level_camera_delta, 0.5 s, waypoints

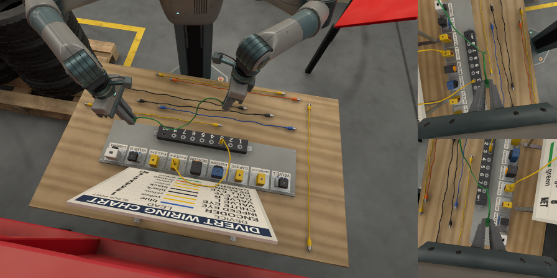R -256 720 390, 18 98 -3, -17 1 -99, 11. L 80 696 440, -17 98 3, 18 0 98, 11. Base. Camera 1773, 2 92 40, 100 -2 0

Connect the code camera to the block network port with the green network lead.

R420520450491501455489 L330540470508500545489 B501500500
